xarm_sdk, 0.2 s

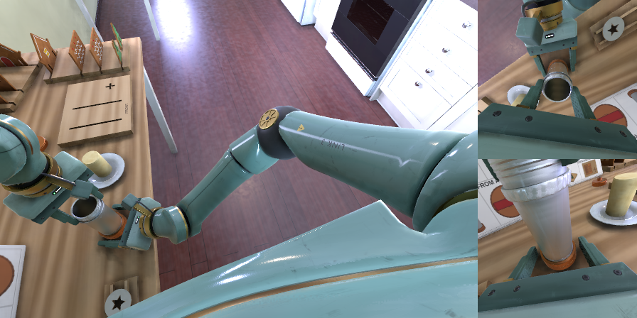R 372 208 20, 42 83 -38, 89 -45 0, 80. L 375 208 139, 0 1 -100, -62 78 1, 53. Base. Camera 103 -26 589, 49 -20 -85, -37 -93 0
right.set_servo_cartesian([371.8, 207.7, 19.8, 179.3, -67.7, 64.0])
right.set_gripper_position(618)
left.set_servo_cartesian([375.4, 207.6, 139.4, 179.7, 0.1, -141.4])
left.set_gripper_position(409)
base.move(0.0, 0.0, 0.0)

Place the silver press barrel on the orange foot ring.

right.set_servo_cartesian([372.3, 208.7, 20.1, 178.6, -67.4, 64.7])
right.set_gripper_position(458)
left.set_servo_cartesian([375.5, 207.5, 140.0, 179.7, 0.1, -141.9])
left.set_gripper_position(341)
base.move(0.0, 0.1, 0.0)
